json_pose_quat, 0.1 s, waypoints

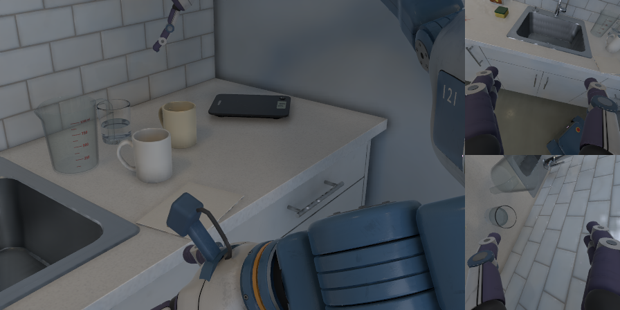R 658 -605 290, 83 13 -55, 55 -2 83, 126, tips 0 -75 146, 12 74 147, -12 74 147. L 594 291 208, 64 -56 -52, -59 -80 12, 126, tips 0 75 145, 12 -74 147, -12 -74 147. Camera 548 678 527, -7 -91 -42, -100 9 -1
{"right": {"position": [0.658, -0.605, 0.290], "rotation": [0.289, 0.606, 0.637, 0.378], "gripper": 0.126, "thumb": [0.000, -0.075, 0.146], "index": [0.012, 0.074, 0.147], "middle": [-0.012, 0.074, 0.147]}, "left": {"position": [0.594, 0.291, 0.208], "rotation": [0.203, 0.837, -0.247, 0.444], "gripper": 0.126, "thumb": [0.000, 0.075, 0.145], "index": [0.012, -0.074, 0.147], "middle": [-0.012, -0.074, 0.147]}}

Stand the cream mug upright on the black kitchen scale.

{"right": {"position": [0.691, -0.568, 0.282], "rotation": [0.208, 0.739, 0.419, 0.485]}, "left": {"position": [0.595, 0.291, 0.208], "rotation": [0.203, 0.837, -0.247, 0.443]}}
